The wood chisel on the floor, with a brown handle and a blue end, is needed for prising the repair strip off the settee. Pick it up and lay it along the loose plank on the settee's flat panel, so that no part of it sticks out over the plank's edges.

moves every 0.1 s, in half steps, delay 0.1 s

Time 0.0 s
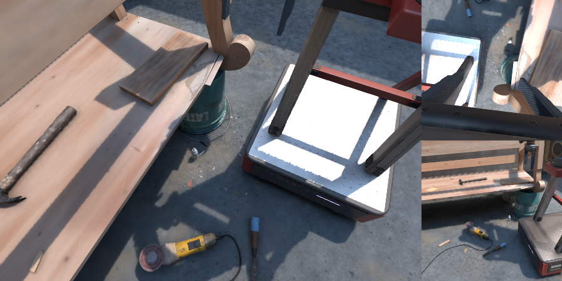C561 R529584375500600500411500545128e592429359

hold
R502506488500498498500
R508516467498496496493
R509528442496494497500
R506540421495490495486
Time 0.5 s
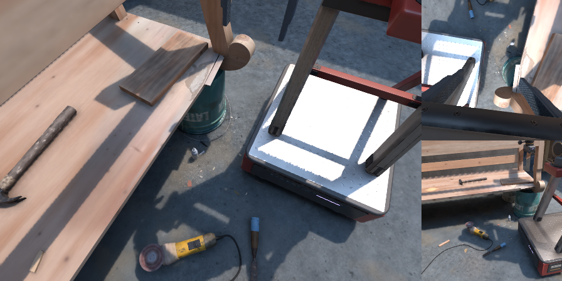C561 R530586370502600499410502544128e591430359

R500548407496488497500
R496550404496490501478
R490550405497492504500
R488554403497492506493
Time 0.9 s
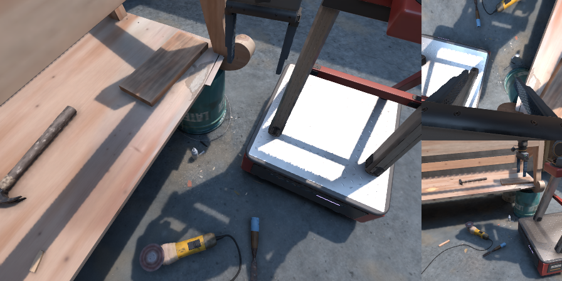C561 R530596350503600497407504536106e580432354

R488556403495492509500
R488556405496492513493
R494556404498492514500
R500556405498490514492
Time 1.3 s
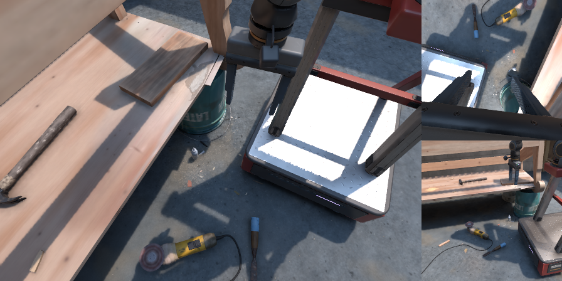C561 R527607332498600496405499531092e568438343

R506558406496488515500
R512558408496486515493
R523558410498486512500
R528556408498488512493
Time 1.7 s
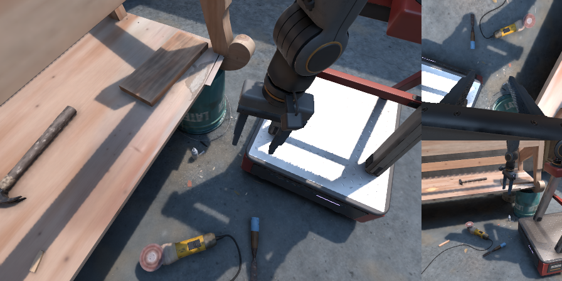C561 R530623310487599494403488522077e559447326

R535556411496488513500
R542562416495488511500
R545564424495488509500
R547568425495488507500
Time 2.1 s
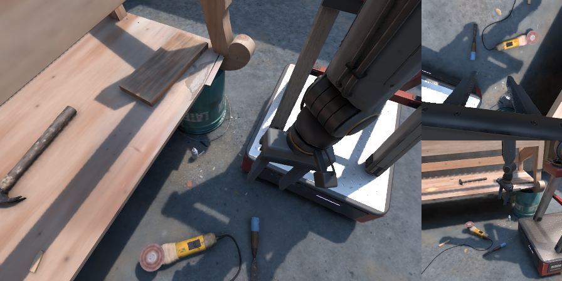C561 R537634293480598492403481514070e557459304

R545572430497490504500
R538576435497490504500
R529576446497492504500
R521572459497498504500
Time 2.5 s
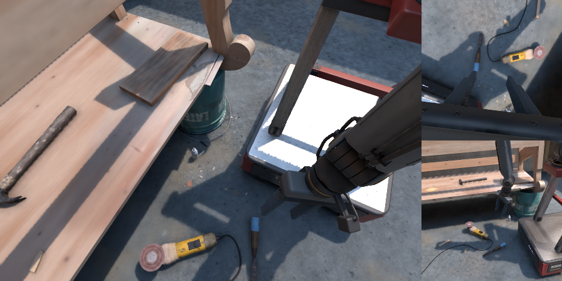C561 R548652277476596488403477506070e561475283

R513562474497502504500
R506548487
R501528494498502502500
R500510498
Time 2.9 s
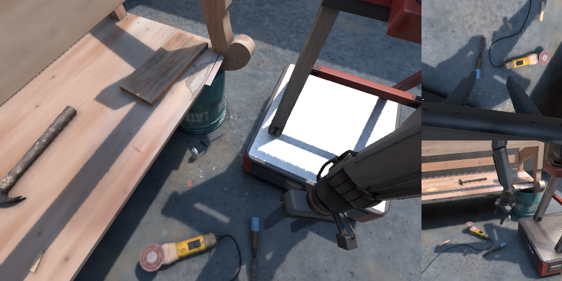C561 R550664272474596487404474507070e563490272

R500502500500500500500
hold
hold
R500502500
R498508498e498508498
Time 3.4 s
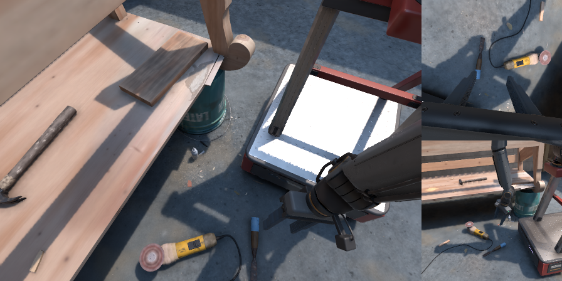C561 R550665272473595487404474508070e563492271

R498518498e498518496
R500528500e495528495
R500536500e495536493
R500544498e493546489
